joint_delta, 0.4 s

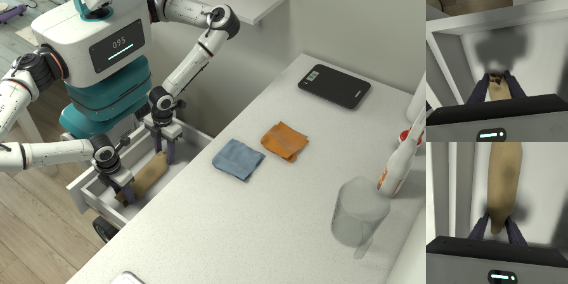R joints 95 61 -123 130 -106 62 -21, 318 -227 784, 0 9 -100, 100 4 0, 48. L joints 100 4 -123 113 -96 51 21, 305 -27 783, 0 -11 -99, 100 4 0, 47. Torso joints 340. Base. Camera 1031 -591 1837, -45 51 -74, 77 64 -3

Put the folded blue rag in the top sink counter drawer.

R541544517517549537455500 L535536520536530516482500
